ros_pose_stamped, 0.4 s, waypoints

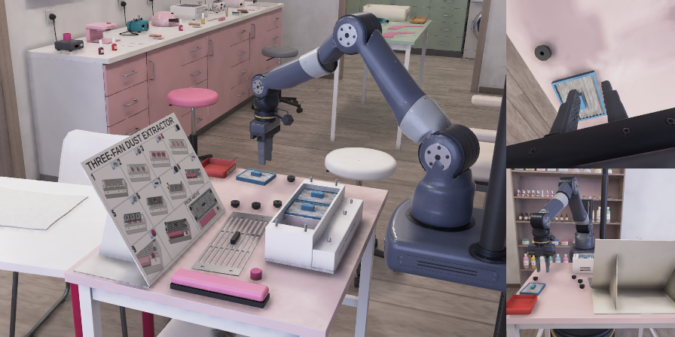R 585 -186 85, -1 0 -100, 8 100 0, 32. Base. Camera -3 1469 718, 33 -87 -35, -93 -36 2
pose: {position: {x: 0.5852, y: -0.1864, z: 0.0849}, orientation: {x: -0.041, y: -0.999, z: 0.000, w: 0.003}}
gripper: {position: 0.0318}
base: {forward: 0.0000, left: 0.0000, turn_left: 0.000}

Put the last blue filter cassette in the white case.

pose: {position: {x: 0.6264, y: -0.2236, z: 0.0598}, orientation: {x: -0.051, y: -0.999, z: 0.001, w: 0.001}}
base: {forward: 0.0000, left: -0.0001, turn_left: 0.000}
